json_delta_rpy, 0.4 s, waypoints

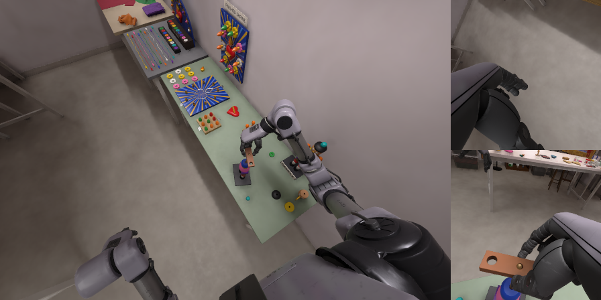R 391 -238 330, -33 16 -93, 52 86 -4, 14, tips 16 25 124, 22 63 126, 5 45 63, -12 43 56, -28 41 51. L 276 328 274, -34 28 -90, -93 1 36, 96, tips 15 12 123, 26 -105 124, 5 -106 125, -16 -106 122, -40 -102 103. Base. Head -28 66. Camera 213 -28 935, 36 -19 -91, -47 -88 0

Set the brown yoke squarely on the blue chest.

{"right": {"position": {"x": 0.3, "y": 0.3, "z": -53.4}, "rotation": {"roll": 0.0, "pitch": -0.1, "yaw": 0.0}, "grip": 0.00, "thumb": {"thumb_x": 1.8, "thumb_y": 7.9, "thumb_z": -1.0}, "index": {"index_x": -1.0, "index_y": -8.3, "index_z": -2.3}, "middle": {"middle_x": 0.0, "middle_y": 0.0, "middle_z": -0.1}, "ring": {"ring_x": 0.1, "ring_y": 0.1, "ring_z": 0.0}, "little": {"little_x": 0.2, "little_y": 0.1, "little_z": 0.0}}, "left": {"position": {"x": 0.0, "y": 0.2, "z": 0.1}, "thumb": {"thumb_x": 0.0, "thumb_y": -0.1, "thumb_z": 0.0}}}
